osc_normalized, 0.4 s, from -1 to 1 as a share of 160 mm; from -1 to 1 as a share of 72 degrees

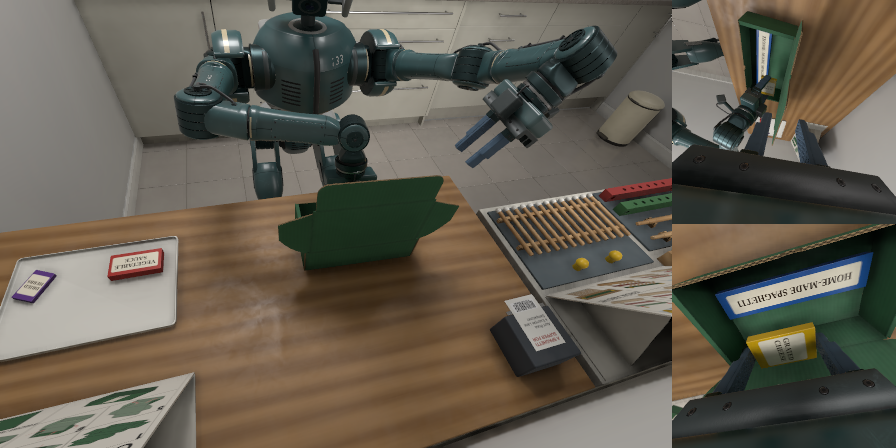R 494 2 119, 26 -1 -97, 6 100 1, 83. L 570 183 354, -5 -54 -84, 100 -5 -2, 35. Base. Camera 957 -220 712, -59 25 -77, 27 96 10

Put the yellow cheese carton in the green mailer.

[0.127, 0.446, -0.192, 0.000, 0.000, 0.000, -0.35, 0.000, 0.000, 0.000, 0.000, 0.000, 0.000, 0.37, 0.000, 0.000, 0.000]
